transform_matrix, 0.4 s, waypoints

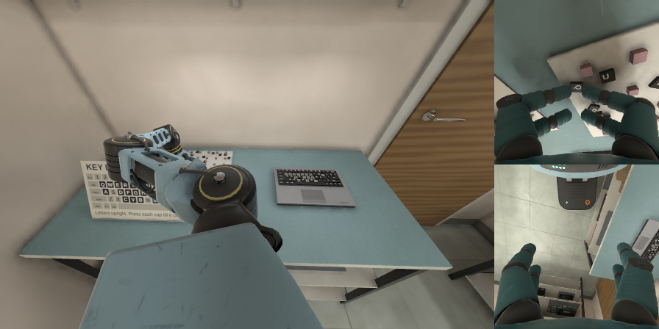R 284 -6 1236, 0 0 -100, 0 100 0, 112, tips 19 -66 131, 19 66 131, -19 66 131, -19 -66 131. L -75 678 806, 24 -15 -96, 54 84 0, 11, tips 19 14 109, 19 -14 109, -19 -14 109, -19 14 109. Base. Head 77 42. Camera 68 84 1376, 16 72 -68, 98 -22 0
right matrix: -1.000 -0.001 -0.002 0.284 -0.001 1.000 -0.002 -0.006 0.002 -0.002 -1.000 1.236; gripper: 0.112; thumb: 0.019 -0.066 0.131; index: 0.019 0.066 0.131; middle: -0.019 0.066 0.131; ring: -0.019 -0.066 0.131
left matrix: -0.806 0.542 0.238 -0.075 0.521 0.840 -0.148 0.678 -0.280 0.004 -0.960 0.806; gripper: 0.011; thumb: 0.019 0.014 0.109; index: 0.019 -0.014 0.109; middle: -0.019 -0.014 0.109; ring: -0.019 0.014 0.109
base: 0.000 0.000 0.000
head: 1.350 0.740

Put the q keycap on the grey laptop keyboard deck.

right matrix: -1.000 -0.001 -0.002 0.284 -0.001 1.000 -0.001 -0.006 0.002 -0.001 -1.000 1.236
left matrix: -0.806 0.542 0.236 -0.075 0.522 0.840 -0.147 0.678 -0.278 0.004 -0.960 0.806; gripper: 0.007; thumb: 0.019 0.012 0.109; index: 0.019 -0.012 0.109; middle: -0.019 -0.005 0.109; ring: -0.019 0.005 0.109
head: 1.348 0.740
